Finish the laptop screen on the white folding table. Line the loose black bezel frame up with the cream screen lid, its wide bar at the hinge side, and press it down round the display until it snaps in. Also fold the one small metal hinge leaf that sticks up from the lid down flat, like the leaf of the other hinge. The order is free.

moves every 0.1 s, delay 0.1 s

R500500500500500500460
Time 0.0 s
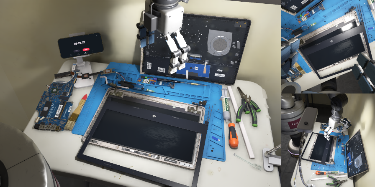C548 R513617390500600500557500418120e470504340

R497504491500503500460
R493510477500509500460
R488516462500515500460
R484522451500519500460
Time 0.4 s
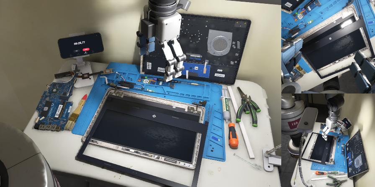C548 R510621381500600500546500411103e469501336

R482526446500521500460
R482528444500522500460
R483529445500522500460
R483532446499522500461
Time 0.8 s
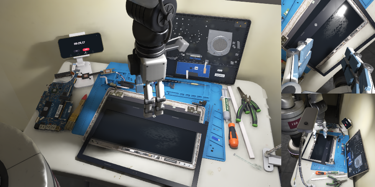C548 R504631361500600501520501402070e470498331

R483536448499522500500
R484539452499522501500
R486541459500520501500
R490540469500517500500
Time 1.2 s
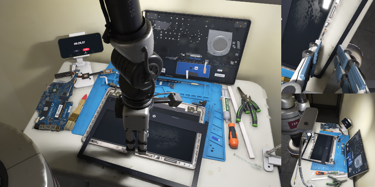C548 R497647339500600500488500401035e479502327

R494533481499514500500
R496525491499510500500
R498516497500505500500
hold
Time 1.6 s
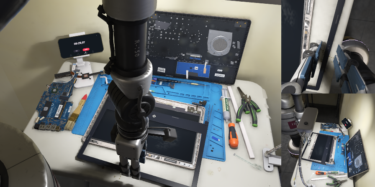C548 R495660332500600500470500405036e489513329

hold
R500501500501500500491
R500508500
R500515499
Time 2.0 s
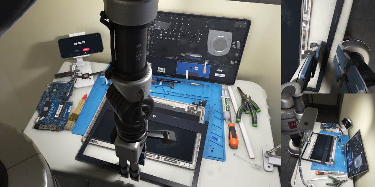C548 R494661332500600500469500405032e490514329

R500515500500500500500
R500510500
hold
hold
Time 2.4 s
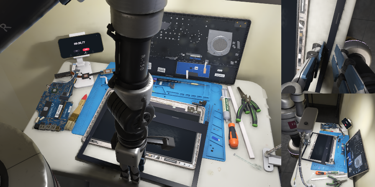C548 R494666332500600500469500405027e493520331

hold
R500500500500500500482
hold
hold
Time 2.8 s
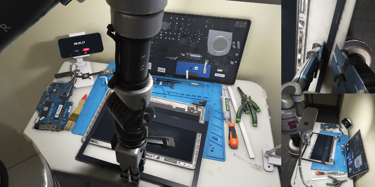C548 R494666332500600500469500405027e493520331

hold
hold
hold
hold
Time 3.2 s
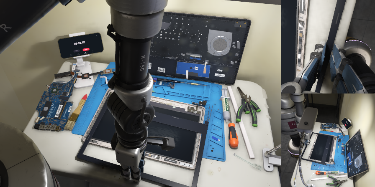C548 R495666332500600500469500405015e493520331

hold
hold
R500497502
R500494504
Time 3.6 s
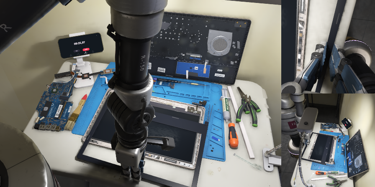C548 R494666332500600500469500405014e493520331

R500494508
R500497513500499500500
R501500520500498500500
R503501524500498500500
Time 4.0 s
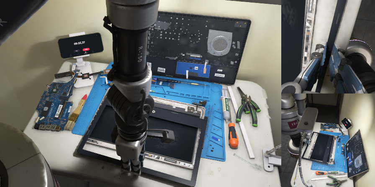C548 R495664338500600500470500404014e489518334

R503501522500498500500
R503501517
R502501510
R502502505
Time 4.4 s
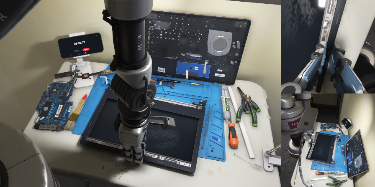C548 R496665345500600500472500404014e487519338

R501502502
hold
hold
hold
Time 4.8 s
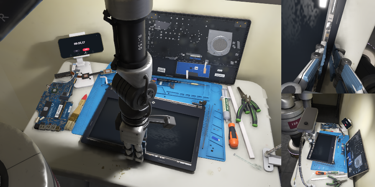C548 R496665346500600500472500404014e487520338

R500500500500500500510
hold
hold
hold
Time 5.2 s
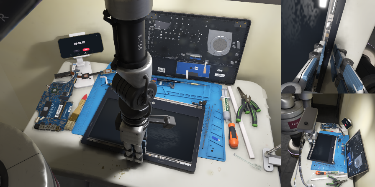C548 R496665346500600500472500404024e487520338

R501499502
R502499505
R502500507
R501500506
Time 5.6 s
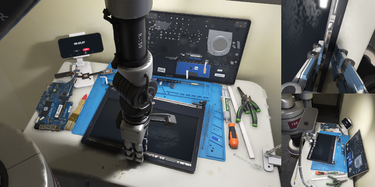C548 R496665347500600500472500404024e487520339

R501500504
hold
R500498500
R499493498
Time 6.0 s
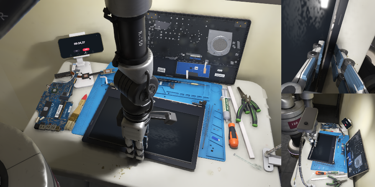C548 R497665348500600500472500404024e486520339

R499492498
hold
hold
hold
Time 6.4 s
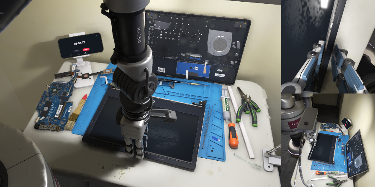C548 R497663348500600500472500404024e485518338

R490499503500500500476
R479498507
R469498511
R464500512
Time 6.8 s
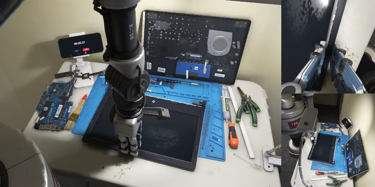C548 R491662350500600500472500404013e483517341

R465502512
R471505511
R481506507
R491506504
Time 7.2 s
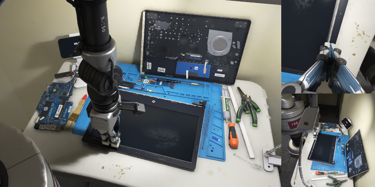C548 R477664354500600500472500404000e474517349

R497506501
R500506501
R501506500
R501508500
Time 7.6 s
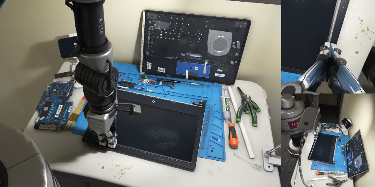C548 R475666355500600500472500404000e473519351

hold
hold
hold
R501501500
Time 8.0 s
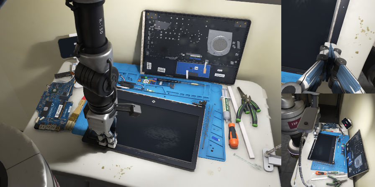C548 R475666355500600500472500404000e473519351

R500494502
R497490511
R492490521
R489495531
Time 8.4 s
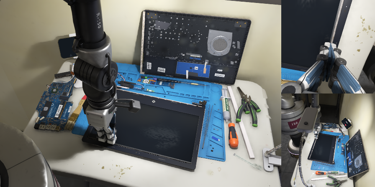C548 R475663358500600500472500404000e471517351

R487499538
R486500540
R486500540
R487502536
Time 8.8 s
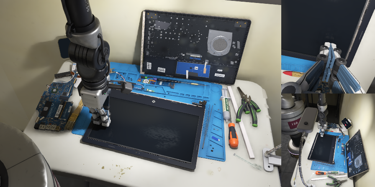C548 R469662373500600499472500404000e462518357

R489505531
R493507520
R496507510
R499506503
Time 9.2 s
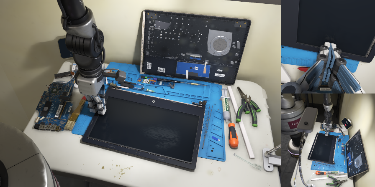C548 R465665384500600499472499404000e456521362

R500506501
R500507500
R500509500
hold
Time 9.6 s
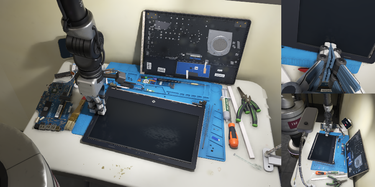C548 R465666385500600500472500404000e456523363

hold
R500502500
R502495500
R513491503
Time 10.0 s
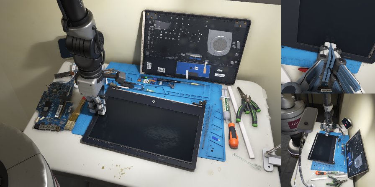C548 R465665385500600500472500404000e456522362

R525490505
R537494509
R544498510
R548500510
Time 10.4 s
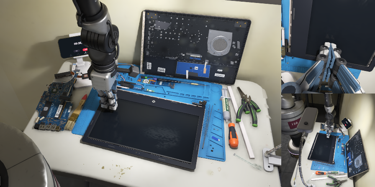C548 R476662388500600500472500404000e461522360

R548500510
R547500510
R545501510
R542503510
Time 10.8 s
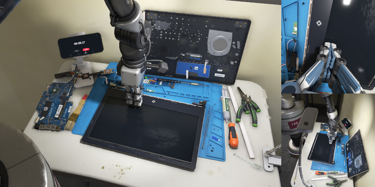C548 R497662392499600500472500404000e472527357

R536505508
R524506505
R513506502
R504506501
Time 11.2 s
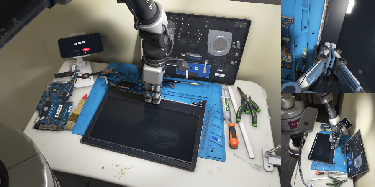C548 R510664395499600500472499404000e479535356

R500507500
R500508501
R500510501
R499511500
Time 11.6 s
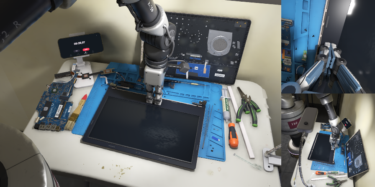C548 R510666395500600500472500404000e479537356

hold
hold
R499503500
R501494500
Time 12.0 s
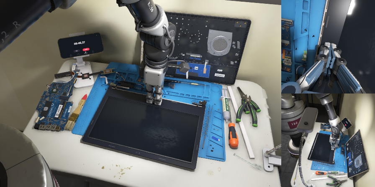C548 R510666395500600500472500404000e479537356

R512484499499500497500
R525476498499500494500
R537483496498500492500
R544493496497500491500
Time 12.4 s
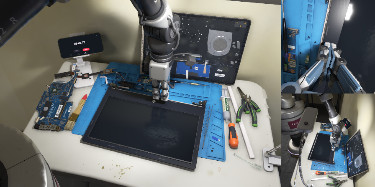C548 R517659395506600499472501404000e480533354

R547499496497500490500
R547499496497500490500
R547498496497500490500
R546499496497500489500
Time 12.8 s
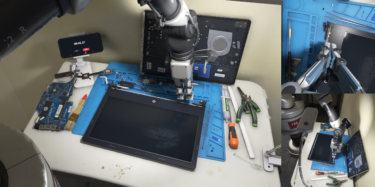C548 R537658393519598495472500404000e484538352

R542500496497500490500
R536501496497500492500
R525501498499500494500
R513502499499500496500
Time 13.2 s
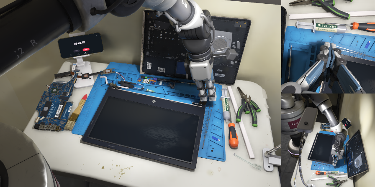C548 R554658391530595491472500404000e488545351

R504502500
hold
hold
hold
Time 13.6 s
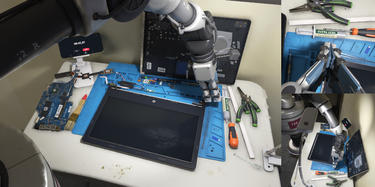C548 R556658391533594490472500404000e489548351

R500503501
R500506501
R500508501
R500507503
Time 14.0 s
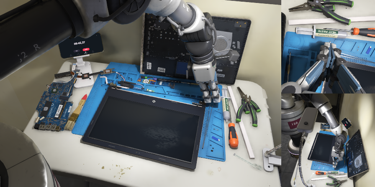C548 R556660391533594490472500404000e489549352

R500508503
R501510504
R501512504
R500513503
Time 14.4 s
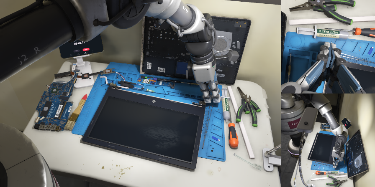C548 R556661393533594490472500404000e489552352

R500512501
R499512499500500500500
R499512498
R499512497
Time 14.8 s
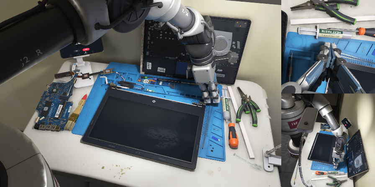C548 R557663393533594491472501404000e489553352

R499511497
R499509497
R498502497
R498494496
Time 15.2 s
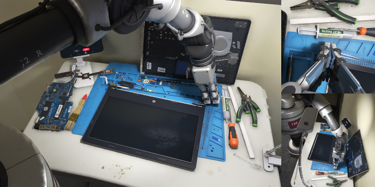C548 R557663393533594491472501404000e489554352

R498485494
R499480495
R499487497
R500496499
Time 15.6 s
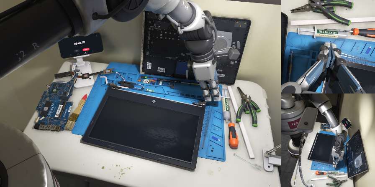C548 R556657391533594491472500404000e489548351

hold
hold
R491493496500500501540
R481485493501500503540
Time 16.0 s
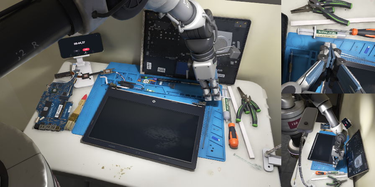C548 R555656391532594491472500404000e488545351

R472478490501500504540
R467477488501500505540
R463477486501500505540
R461478485501500505540
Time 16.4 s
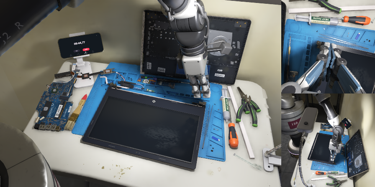C548 R544648387528596492473500404001e485532349

R460479485501500506540
R461481485501501506540
R465483486501501505540
R470486489501500504540
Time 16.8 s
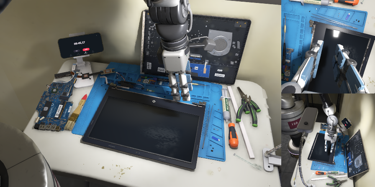C548 R527639380521598494472500404035e478516345

R478490492500500504540
R485494495500500503540
R493497497500500502540
R498499499500500501540
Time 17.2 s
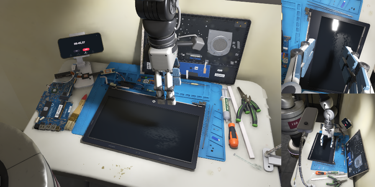C548 R518635377517598495472500404075e473508341

R500501500500500500540
R500501500500500500536
hold
hold
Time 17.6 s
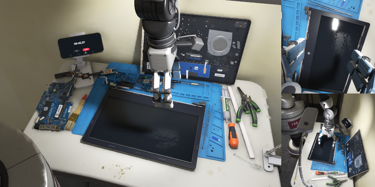C548 R518635377517598495472500404105e473508342

hold
hold
hold
hold
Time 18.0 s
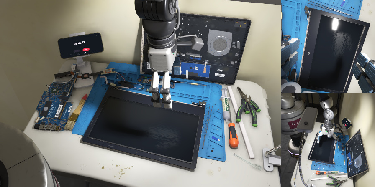C548 R518635377517598495472500404119e473508341

hold
hold
hold
hold
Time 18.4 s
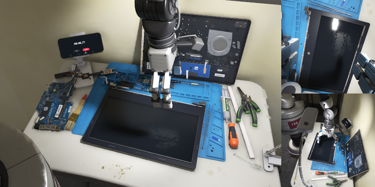C548 R518635377517598495472500404120e473508341

hold
hold
hold
hold
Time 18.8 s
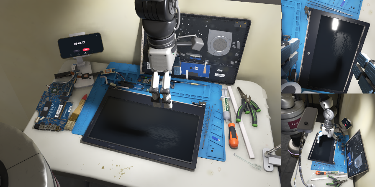C548 R518635377517598495472500404120e473508341

hold
hold
hold
hold
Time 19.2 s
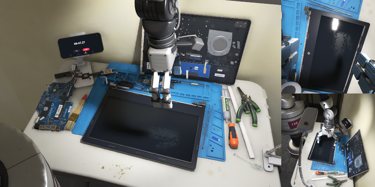C548 R518635377517598495472500404120e473508341

done
